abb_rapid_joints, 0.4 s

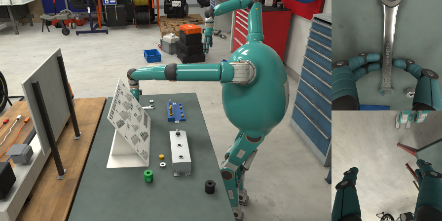R joints 5 140 18 117 -41 76 123, 324 -298 258, 0 0 -100, 0 100 0, 126, tips 0 -75 146, 12 74 147, -12 74 147. L joints 95 39 -99 43 -69 74 -43, 628 247 -1, 0 -1 -100, 46 -89 1, 26, tips 0 22 129, 12 -21 130, -12 -21 130. Torso joints 477. Base. Camera -147 1553 830, 35 -80 -49, -92 -38 -4
T_ROB_R: MoveAbsJ [5.3,140.4,17.7,117.4,-40.7,75.7,122.8], vmax, fine, tool0;
T_ROB_R: g_MoveTo 126.1;
T_ROB_R: Set_thumb [0.0,-74.9,145.6];
T_ROB_R: Set_index [11.5,73.6,146.7];
T_ROB_R: Set_middle [-11.5,73.6,146.7];
T_ROB_L: MoveAbsJ [94.7,39.1,-98.6,42.6,-68.7,73.6,-42.7], vmax, fine, tool0;
T_ROB_L: g_MoveTo 26.3;
T_ROB_L: Set_thumb [0.0,22.3,129.4];
T_ROB_L: Set_index [11.5,-21.2,130.2];
T_ROB_L: Set_middle [-11.5,-21.1,130.2];
Set_torso [477.4];
Set_base [0.0,0.0,0.0];

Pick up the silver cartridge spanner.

T_ROB_R: MoveAbsJ [5.2,140.5,17.8,117.3,-40.6,75.7,122.8], vmax, fine, tool0;
T_ROB_L: MoveAbsJ [94.5,39.0,-98.6,42.3,-68.8,73.3,-42.9], vmax, fine, tool0;
T_ROB_L: g_MoveTo 21.0;
T_ROB_L: Set_thumb [0.0,18.2,129.2];
T_ROB_L: Set_index [11.5,-17.2,131.0];
T_ROB_L: Set_middle [-11.5,-17.1,130.9];
Set_base [-0.1,0.1,0.0];
